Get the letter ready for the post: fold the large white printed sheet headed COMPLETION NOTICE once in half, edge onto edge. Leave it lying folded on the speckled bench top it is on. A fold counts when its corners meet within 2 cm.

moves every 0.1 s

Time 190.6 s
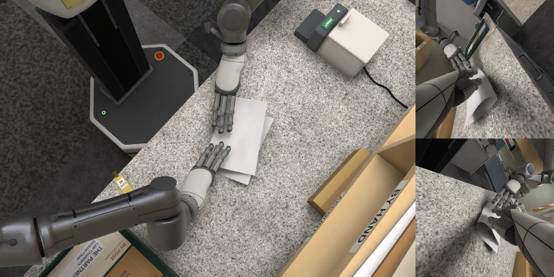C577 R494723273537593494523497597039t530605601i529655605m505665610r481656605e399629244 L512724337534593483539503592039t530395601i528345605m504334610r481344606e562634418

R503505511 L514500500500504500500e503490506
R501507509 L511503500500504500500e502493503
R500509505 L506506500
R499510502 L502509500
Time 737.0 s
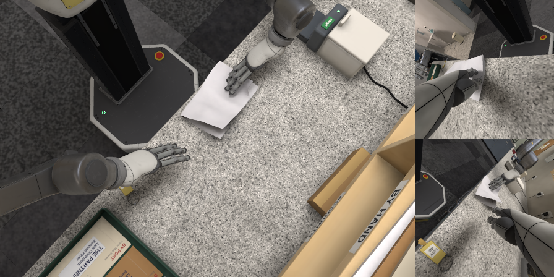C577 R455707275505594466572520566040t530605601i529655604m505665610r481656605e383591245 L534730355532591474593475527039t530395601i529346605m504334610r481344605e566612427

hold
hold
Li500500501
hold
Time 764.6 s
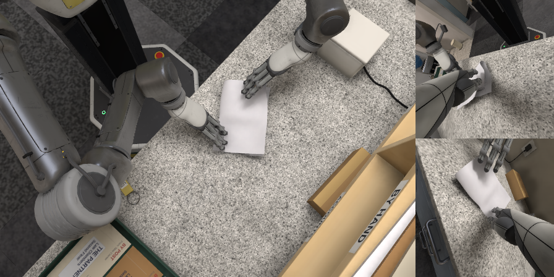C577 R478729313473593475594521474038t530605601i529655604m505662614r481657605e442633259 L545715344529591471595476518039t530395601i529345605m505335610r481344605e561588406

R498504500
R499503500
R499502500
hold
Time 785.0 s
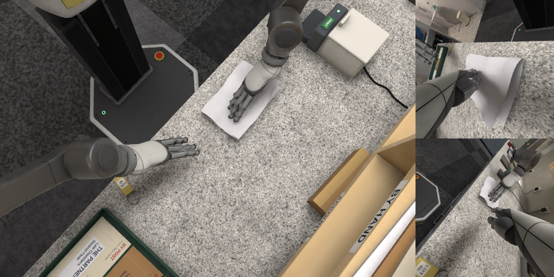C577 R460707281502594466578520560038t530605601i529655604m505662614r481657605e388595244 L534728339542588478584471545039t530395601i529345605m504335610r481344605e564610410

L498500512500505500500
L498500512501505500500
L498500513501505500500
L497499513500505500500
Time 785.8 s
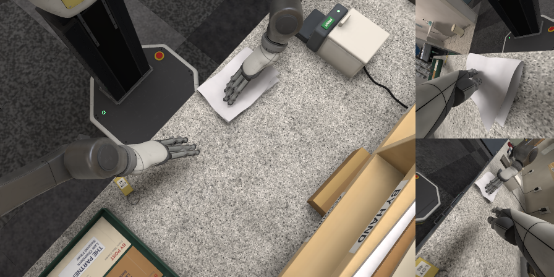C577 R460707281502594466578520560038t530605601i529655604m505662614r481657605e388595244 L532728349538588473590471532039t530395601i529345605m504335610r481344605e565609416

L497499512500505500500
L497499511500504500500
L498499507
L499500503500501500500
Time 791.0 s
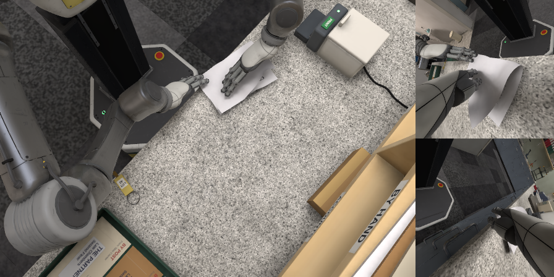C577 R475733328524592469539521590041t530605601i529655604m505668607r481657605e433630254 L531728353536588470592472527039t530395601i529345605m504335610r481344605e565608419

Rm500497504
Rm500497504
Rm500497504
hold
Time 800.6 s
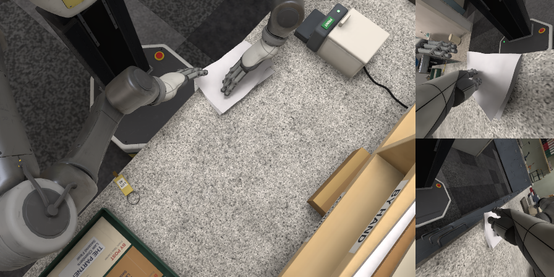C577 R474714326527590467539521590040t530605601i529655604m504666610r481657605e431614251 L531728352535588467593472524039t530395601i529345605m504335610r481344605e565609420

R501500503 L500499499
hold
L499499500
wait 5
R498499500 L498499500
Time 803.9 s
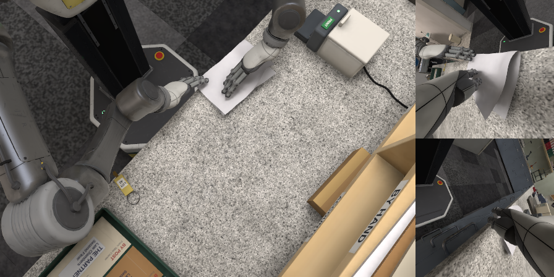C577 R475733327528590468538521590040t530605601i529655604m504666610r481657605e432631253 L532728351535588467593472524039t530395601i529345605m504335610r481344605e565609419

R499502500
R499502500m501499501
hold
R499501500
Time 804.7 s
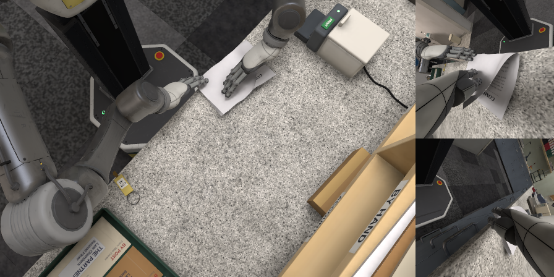C577 R475734327528591468538520590040t530605601i529655604m504667608r481657605e431632253 L532727351535588467593472524039t531395601i529345605m504334610r481344605e565609419

hold
R499498500
R499496500m502496505
R499495501
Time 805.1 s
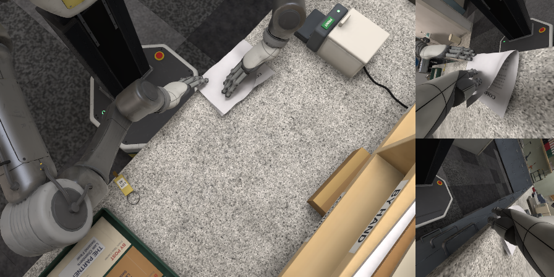C577 R475733327528591468538520590039t530605601i529655604m506665611r481657605e431632253 L532728351535588467593472524039t531395601i529345605m504334610r481344605e565609419

R499494501
R499494501
R499493500m499501499
R499493501m499502498
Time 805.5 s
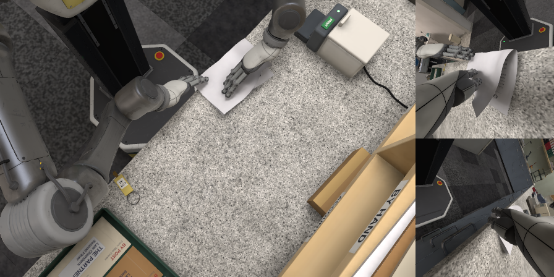C577 R475731327528590468538521590039t530605601i529655604m506663613r481657605e432630253 L532728351535587467593472524039t530395601i529345605m504334610r481344605e565609419

R500493501m499502497
R501492503
R502490504
R504490506e511491504
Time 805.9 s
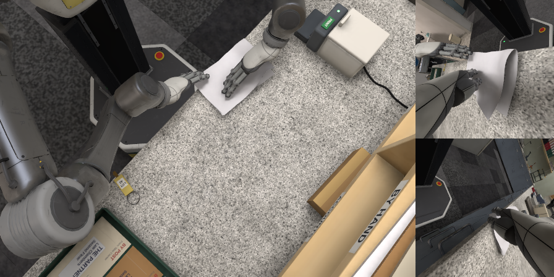C577 R476727328528590468538521590040t530605601i529655604m505665610r481657605e433627253 L532727351535588467593472524039t530395601i529345605m504334610r481344605e565609419

R505492507e512493505
R506495508e512497506
R506499508e510500505
R506502508
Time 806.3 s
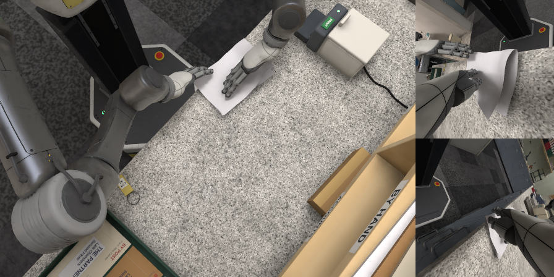C577 R479726332528590467538521590040t530605601i529655604m505665610r481657605e438625255 L532727351535588467593472524039t531395601i529345605m504334610r481344605e565609419

R506504508
R504504506
R502504504
R500505502
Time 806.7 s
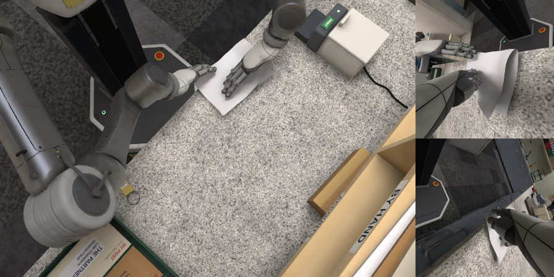C577 R481728334528590467538521590040t530605601i529655604m505665610r481657605e441628257 L532728351535588467593472524039t530395601i529345605m504334610r481344605e565609419

R499506501
R499506500
R499505500
R499504500
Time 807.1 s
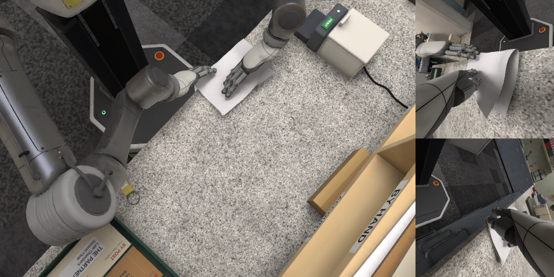C577 R481730334528590467538521590040t530605601i529655604m505665610r481657605e440630257 L532728351535588467593472524039t531395601i529345605m504334610r481344605e565609419

R499504500
R499504500
R499503500
R499502501
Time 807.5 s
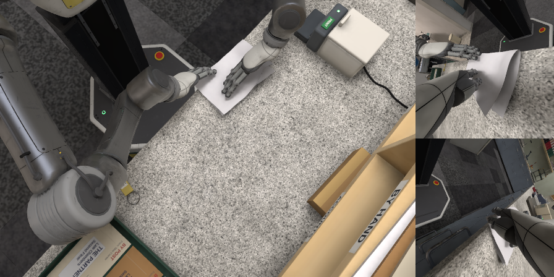C577 R481732334528590468538521590040t530605601i529655604m505666609r481657605e440632258 L532727351535588467593472524039t530395601i529345605m504334610r481344605e565609419

R499502501
R499503500m500500501
R499503500
hold
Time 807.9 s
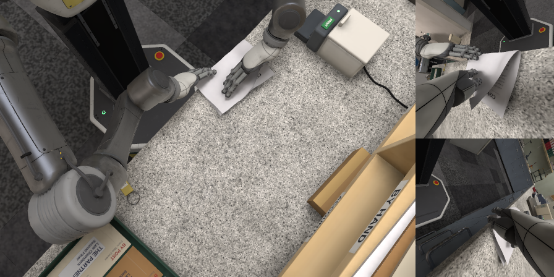C577 R481733334528590468538520590040t530605601i529655604m505666609r481657605e440633258 L532728351535588467593472524039t530395601i529345605m504334610r481344605e565609419

R499501500
Rm500499501
hold
Rr500499501
Rm501498502
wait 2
R499499500
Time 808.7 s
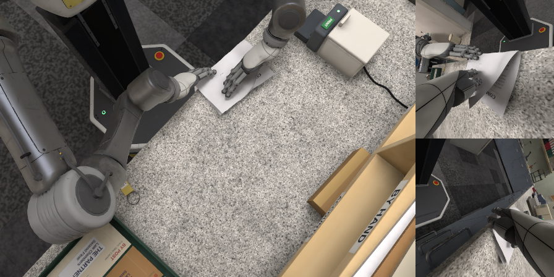C577 R481733334528591468538520590040t530605601i529655604m505666609r481657605e439633258 L532728351535587467593472524039t531395601i529345605m504334610r481344605e565609419

R499498500m500498503r500499501
R499496500
R499495500m500498502r500499501
R499494500
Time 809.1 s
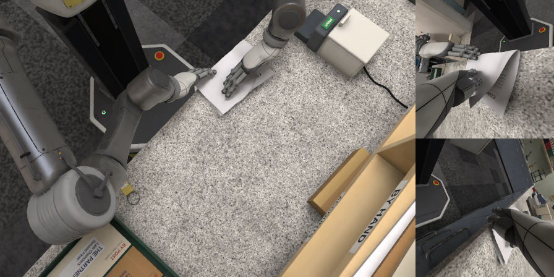C577 R481732334528590468538520590039t530605601i529655604m505664612r481656606e440632258 L532728351535587467593472524039t531395601i529345605m504334610r481344605e565609419

R498493501m500501499r500501500
R498492501m500502498
R498491501
R499490501r500501498e504490500
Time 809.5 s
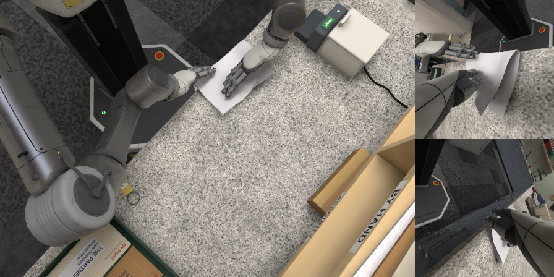C577 R481729334528590467538521590040t530605601i529655604m505666610r481657605e440630257 L532728351535587467593472524039t530395601i529345605m504334610r481344605e565609419

R498489500e504488500
R497487500
R497486499r500501498
R496485498r500502497
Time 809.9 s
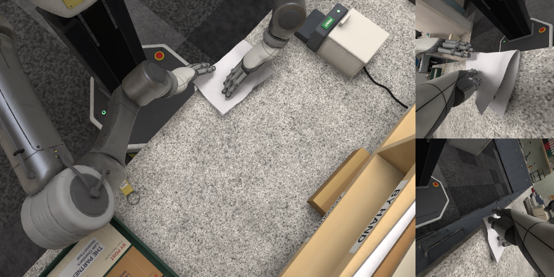C577 R480724334528590468538521590040t530605601i529655604m505666610r481655608e441625257 L532728351535588467593472524039t531395601i529345605m504334610r481344605e565609419

R496485496
R493484492r499503497 L501499497
R491483487500501501500 L503499493
R487482479501501502500r500503496 L504499491
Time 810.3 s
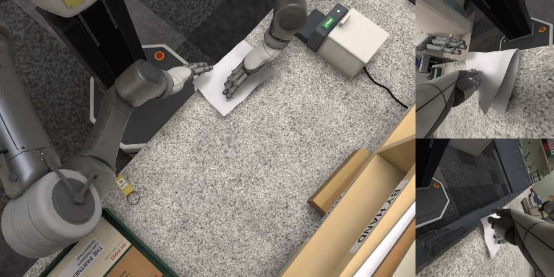C577 R478718331528590468538521590040t530605601i529655604m505666610r481656607e437618254 L533727350535588467593472524039t531395601i529345605m504334610r481344605e565608418

R484482473r500502497 L504499491
R483483469r500500499 L503499491
R482486467500501501500r500499501e466470489 L503499491500500499500
R483489466500503502500e466472491 L504499492
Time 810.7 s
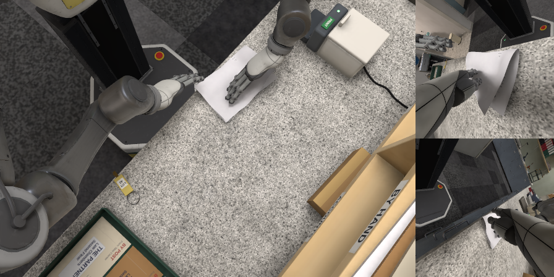C577 R471711318526591468539520590040t530605601i529655604m505666610r481657605e423606247 L535727345535587467593471524039t530395601i529345605m504334610r481344605e565608414

R485492467501505502500 L505499492
R486495467501509502500 L505500492
R487496467501513502500 L504499492
R488497465501515502500 L504499492
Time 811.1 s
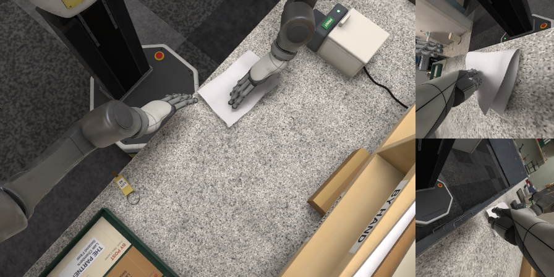C577 R465708303519593467549520585040t530605601i529655604m505666610r481656605e406599244 L537727342535587467593471523039t531395601i529345605m504334610r481344605e564608412

R489497464501515502500 L504499492
R489497462500515502500 L504500492
R490497461501515502500 L504499493
R491498459501515501500 L505499493
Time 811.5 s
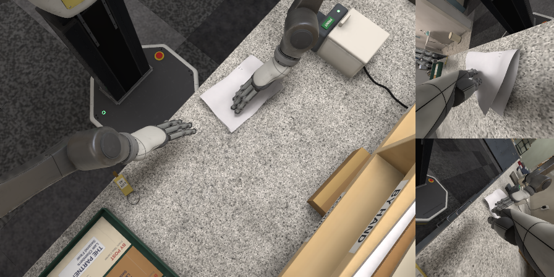C577 R460707287509594466566520573040t530605601i529655604m505666610r481656605e391595244 L539727338535587467593471523039t530395601i529345605m504334610r481344605e564607409

R491499460500513501500 L505499492
R494499475500508501500 L504500492
L504499493
R500499501 L503499496
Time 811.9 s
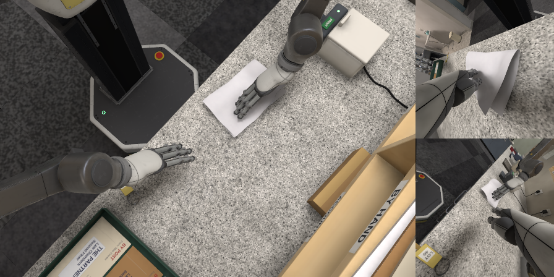C577 R458707275504594466574520564040t530605601i529655604m505666610r481656605e384593245 L541727335536587467593471523039t530395601i529345605m504334610r481344605e563607406

R500499502499500500500
hold
L499498502
L499497501
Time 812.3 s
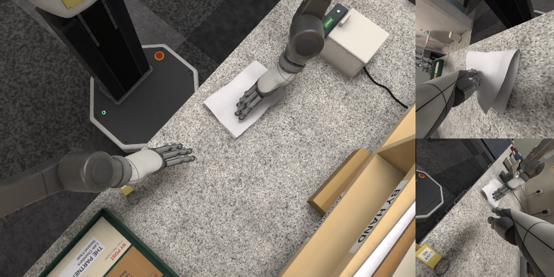C577 R458707276504594466574520564040t530605601i529655604m505666610r481656605e384593245 L541727334536587467593471523039t530395601i529345605m504334610r481344605e563607406

L500497501
L500497501
L500497501
L499496501
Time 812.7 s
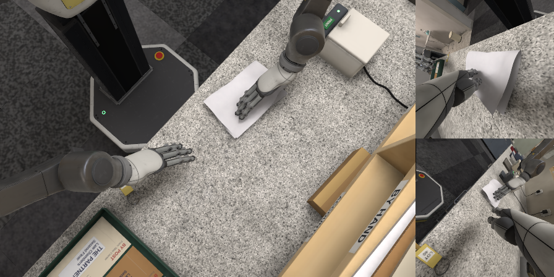C577 R458707276504594466574520564040t530605601i529655604m505666610r481656605e384593245 L541726334536587467593471523039t530395601i529345605m504334610r481344605e563606406

L499496501
L499496501
L500496501
L500496501
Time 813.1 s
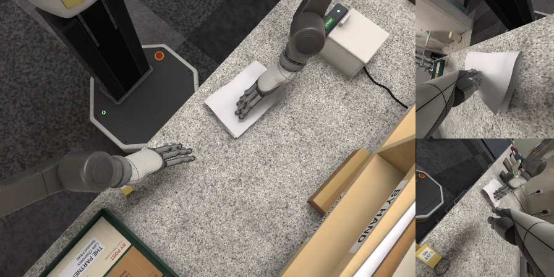C577 R458707276504594466574520564040t530605601i529655604m505666610r481656605e384593245 L541725334536587467593471523039t531395601i529345605m504334610r481344605e563605406

L500495501
L499495501
L499495502
L500495502
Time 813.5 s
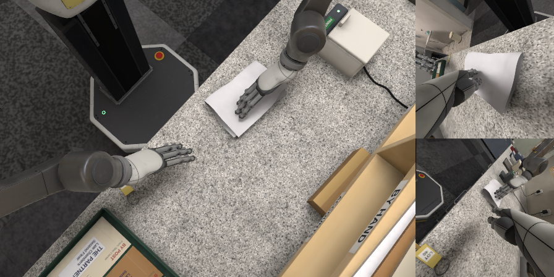C577 R458707276504594466574520564040t530605601i529655604m505666610r481656605e384593245 L541723334536587467593471523039t531395601i529345605m504335610r481344605e563603406

L500495501
L500494501
L500494501
L499494501
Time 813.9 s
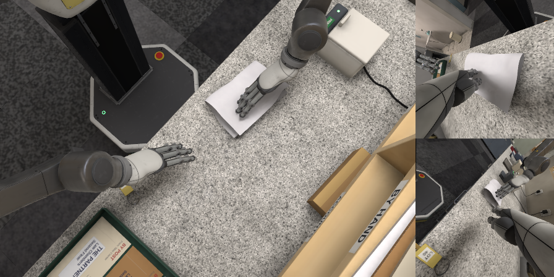C577 R458707276504594466574520564040t530605601i529655604m505666610r481656605e384593245 L542721334536587467593471524039t530395601i529345605m504335610r481344605e563601406

L499494501
L499494501
L500494501
L500496501
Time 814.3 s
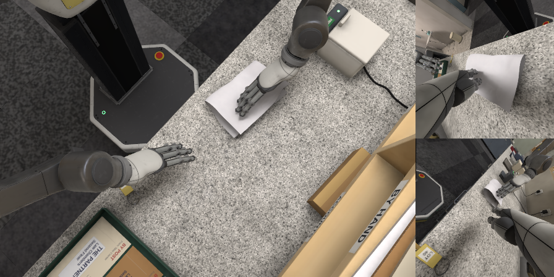C577 R458707276504594466574520564040t530605601i529655604m505666610r481656605e384593245 L541719334536587467593471523039t531395601i529345605m504335610r481344605e562599406

hold
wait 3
R500499502
hold
hold
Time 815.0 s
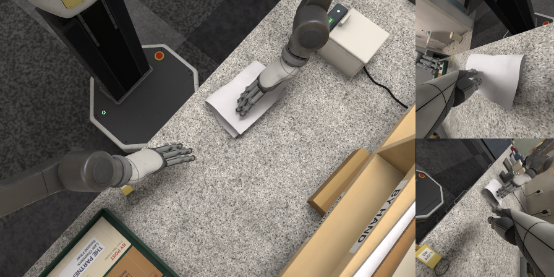C577 R458707276504594466574520564040t530605601i529655604m505666610r481656605e385593245 L541719334536587467593471523039t530395601i529345605m504335610r481344605e562598406

hold
L500489502
L501479503
L502476504
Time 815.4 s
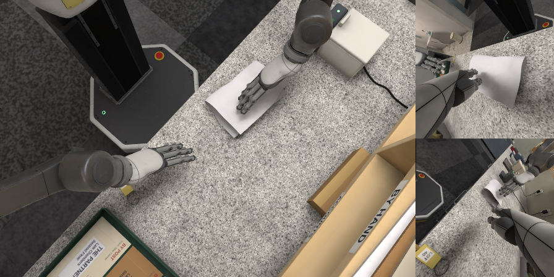C577 R458707276504594466574520564040t530605601i529655604m505666610r481656605e385593245 L542715334536587467593471523039t531395601i529345605m504335610r481344605e562594407

L502480505
L503485505
L505489507
L508493511
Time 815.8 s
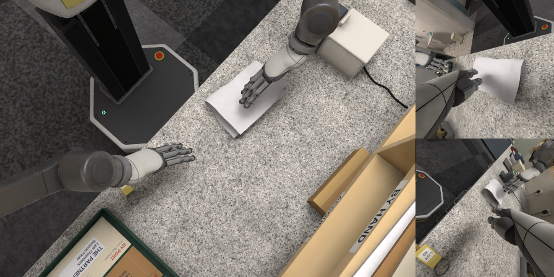C577 R458707276504594466574520564040t530605601i529655604m505666610r481656605e385593245 L544708337536587467593471523039t531395601i529345605m504335610r481344605e561588409

L510495515
L512495520
L515495525
L517497530
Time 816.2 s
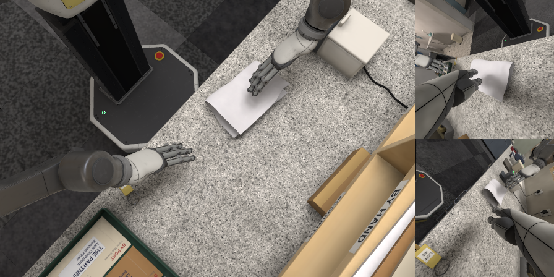C577 R458707276504594466574520564040t530605601i529655604m505666610r481656605e385593245 L549706346536587467593471523039t530395601i529345605m504335610r481344605e562586417

L519498534
L522498537
L522499536
L514499524
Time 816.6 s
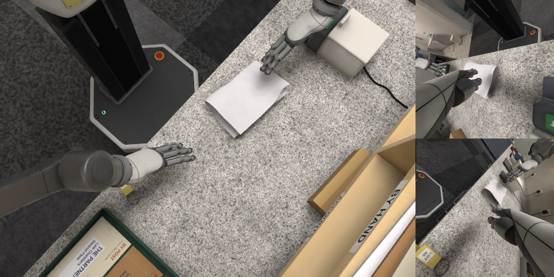C577 R458707276504594466574520564040t530605601i529655604m505666610r481656605e385593245 L557705358535587466593471523039t531395601i529345605m504335610r481344605e562585431

hold
hold
hold
hold
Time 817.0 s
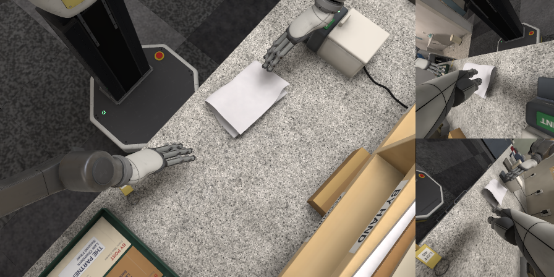C577 R458707276504594466574520564040t530605601i529655604m505666610r481656605e385593245 L558705361536587467593471523039t531395601i529345605m504335610r481344605e562584433

hold
hold
hold
R512500516500499497500e512509497 L506499488500502500500
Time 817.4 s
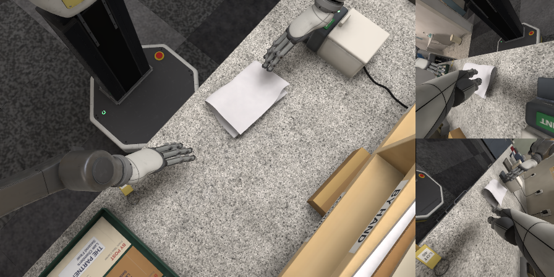C577 R459707276504594465574520564040t530605601i529655604m505666610r481656605e385593245 L559705361535587467593471523039t531395601i529345605m504335610r481344605e562584433

R525501531500499494500e522522495 L512498475500504499500e503509481
R530502536500498492500e525529495 L514498469500505499500e503513480
R529502535500498491500e524531497 L514498471500505499500e503514482
R527502535500498491500 L511498474499505499500e502513481
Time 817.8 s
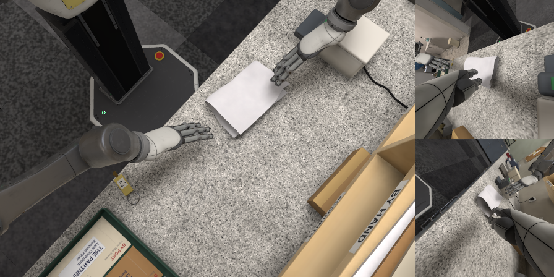C577 R472708291515593466575512565040t530605601i529655604m505666610r481656605e394603243 L565705348534587464594470517039t531395601i529345605m504335610r481344605e563588425

R525503534500498491500 L510497475499505499500e502514482
R524505532499498491500 L509498476499506499500e502516483
R524505530499497491500 L509498476499506499500e502517485
R523506529500497491500 L508499478500505499500e501516485
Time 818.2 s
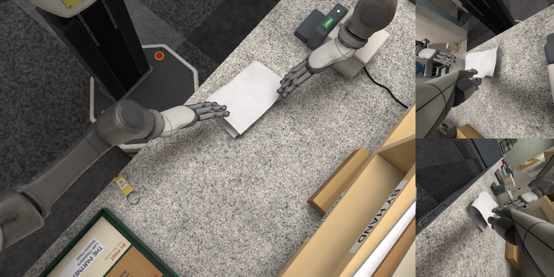C577 R483710304527590466573504568040t530605601i529655604m505666610r481656605e405617244 L569704337532586461595469509039t531395601i529345605m504335610r481344605e564593419

R522506527500498492500 L507499479500505499500e500515484
R521507525500499494500 L505499481499505499500e499512483
R522506525500499495500 L504498482499505499500e499511483
R524508524 L502498484500505499500
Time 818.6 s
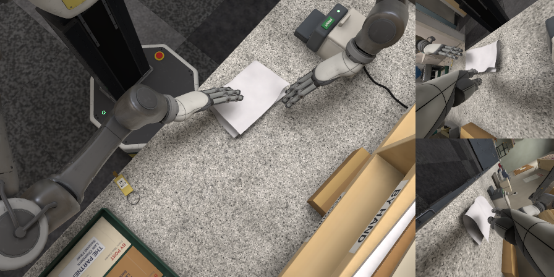C577 R493713314535587466573498569040t530605601i529655604m505666610r481656605e415628247 L572704329530586458595468502039t530395601i529345605m504335610r481344605e564598413

R525510522 L500499486500505499500
R521512517 L499500488499505499500
R516512513 L498499489499504499500
R509512508 L495501490
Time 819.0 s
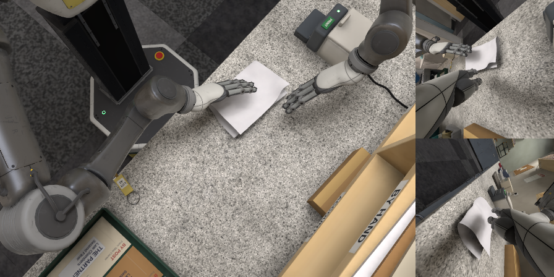C577 R501718321535587466573498569040t530605601i529655604m505666610r481656605e426635252 L572705323528585456594467496039t530395601i529345605m504335610r481344605e563600408

R503513504 L493505490
R501514502 L494510491
R500514502 L494514491
R500513501e501508503 L494516492
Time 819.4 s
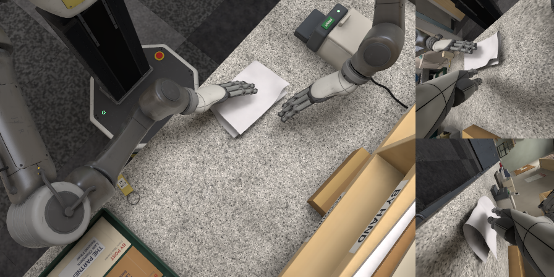C577 R502724322535587466572498569040t530605601i529655604m505666610r481656605e427641254 L570709320528585456594467496039t530395601i529345605m504335610r481344605e562604404

R500511501 L495517493
R499508501 L495516494
R498506502 L495514496
R497505503 L496510497
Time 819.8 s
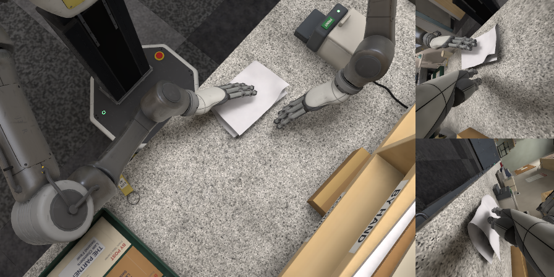C577 R502728322535587466572497569040t530605601i529655604m505666610r481656605e427644255 L568716317528585456594467496039t530395601i529345605m504335610r481344605e562610400

R496505504 L496508499
R496504504 L496507500
R496504503 L496507500
R497503503 L495506500
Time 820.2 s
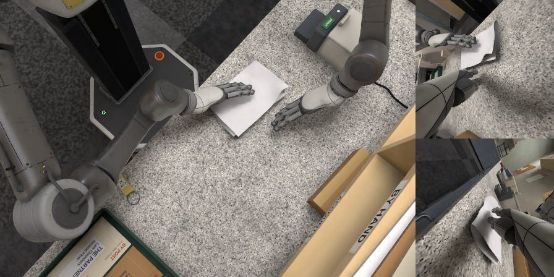C577 R501730324535587466572497569040t530605601i529655604m505666610r481656605e426646256 L567720316528585456594467496039t530395601i529345605m504335610r481344605e561613399

R497503503 L495505501
R497502504 L494504502
R496502504 L494504503
R496502504 L494503504
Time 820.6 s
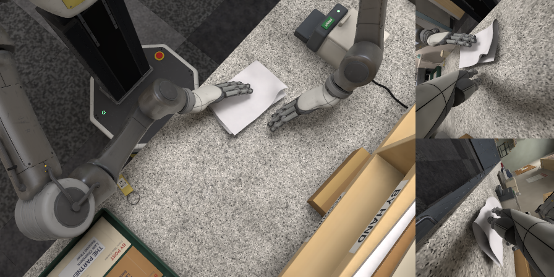C577 R500731325535587466572497569040t530605601i529655604m505666610r481656605e426648256 L565722317528585456594467496039t530395601i529345605m504335610r481344605e561614399

R496502503 L494502505
L493502505
L493503504
R499499501 L493503504
